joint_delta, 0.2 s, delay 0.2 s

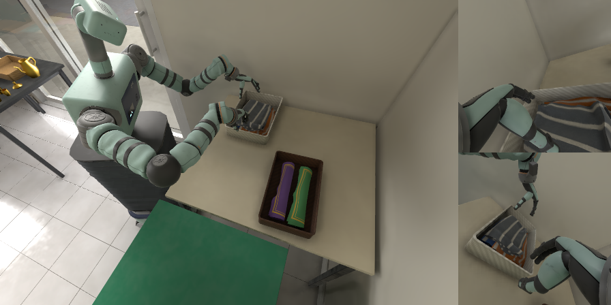R joints 89 59 -74 105 81 -49 37, 572 -62 171, 15 7 -99, 63 76 15, 38, tips 13 14 105, 18 65 105, 3 64 105. L joints 46 20 -3 103 47 -104 75, 629 185 145, 20 -31 -93, -95 -28 -11, 81, tips 13 11 103, 18 -88 105, 3 -90 105. Torso joints 176. Base. Camera 555 -723 838, -4 61 -79, 100 -2 -7

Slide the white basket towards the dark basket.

R481554512543513516515499t500500500i500500500m500500500 L462434527572454398652500t500500500i500499500m500500500 B500500500
